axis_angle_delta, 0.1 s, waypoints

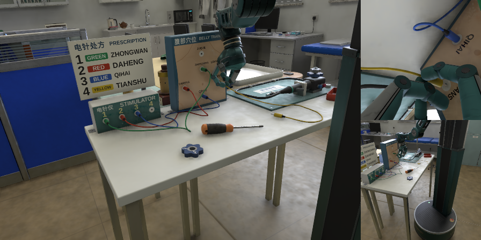R 159 -460 76, 18 -27 -95, 52 -79 32, 16, tips 0 30 106, 8 5 137, -9 5 137. Base. Camera 231 481 348, 11 -92 -39, -99 -8 -7

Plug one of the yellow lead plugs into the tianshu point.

position: 0.2 -0.4 0.8; rotation: -0.86 -0.50 0.06 0.1; gripper: 0.0; thumb: 0.0 0.0 0.1; index: -1.0 -0.6 -0.7; middle: 1.1 -0.6 -0.9
base: 0.0 0.0 0.0
